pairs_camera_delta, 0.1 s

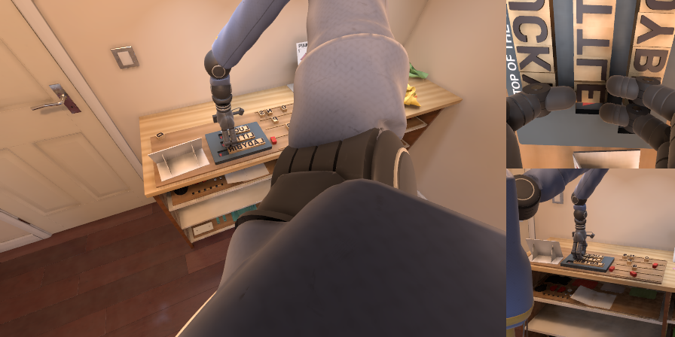R -119 -131 960, -1 62 79, 34 74 -58, 26, tips 0 -26 159, 15 25 161, -15 20 159. Base. Head -59 51. Camera 708, 0 -63 -78

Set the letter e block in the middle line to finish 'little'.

position x=+0 y=-3 z=-3 rotation rx=+0.0 ry=+0.0 rz=-0.1 grip=+5 thumb thumb_x=+0 thumb_y=-3 thumb_z=+0 index index_x=+0 index_y=+3 index_z=+0 middle middle_x=+0 middle_y=+3 middle_z=+0 | base forward=+0 left=+0 turn_left=+0.0 | head pan=+0.1 tilt=+0.0
